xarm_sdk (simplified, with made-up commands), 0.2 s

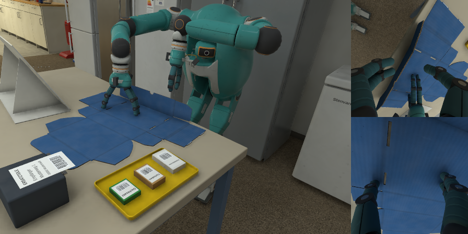R 634 -58 18, 10 5 -99, -33 94 1, 126, tips 0 -74 146, 12 72 147, -12 74 146. L 507 100 113, 20 3 -98, 87 45 19, 57, tips 0 37 136, 12 -37 137, -12 -37 137. Base. Camera 1242 632 443, -74 -51 -45, -59 80 7
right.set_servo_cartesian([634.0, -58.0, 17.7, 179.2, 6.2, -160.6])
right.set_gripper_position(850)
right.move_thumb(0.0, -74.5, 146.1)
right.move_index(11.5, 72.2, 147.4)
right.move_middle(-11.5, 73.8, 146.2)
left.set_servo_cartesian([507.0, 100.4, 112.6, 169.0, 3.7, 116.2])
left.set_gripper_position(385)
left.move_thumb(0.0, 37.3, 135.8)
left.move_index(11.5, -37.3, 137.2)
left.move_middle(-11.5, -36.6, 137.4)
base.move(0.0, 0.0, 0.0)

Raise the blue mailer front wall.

right.set_servo_cartesian([629.9, -60.0, -4.4, 179.5, 5.3, -159.7])
right.set_gripper_position(778)
right.move_thumb(0.0, -64.7, 149.0)
right.move_index(11.5, 58.3, 152.0)
right.move_middle(-11.5, 73.7, 146.2)
left.set_servo_cartesian([495.8, 109.3, 110.6, 172.0, 6.0, 134.5])
left.set_gripper_position(391)
left.move_thumb(0.0, 38.3, 135.8)
left.move_index(11.5, -37.2, 137.4)
left.move_middle(-11.5, -37.0, 137.5)
